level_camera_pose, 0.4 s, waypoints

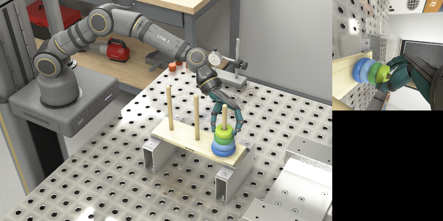R 108 917 1029, -20 71 -68, 96 0 -28, 45, tips 14 10 105, 18 68 106, 3 67 105. Base. Camera 1114, -4 63 78, 100 6 0
R527729507480571432596500472045t500500500i500500500m500500500 B500500500

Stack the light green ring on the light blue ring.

R527729507480571432596500472048t500498500i500501500m500501500
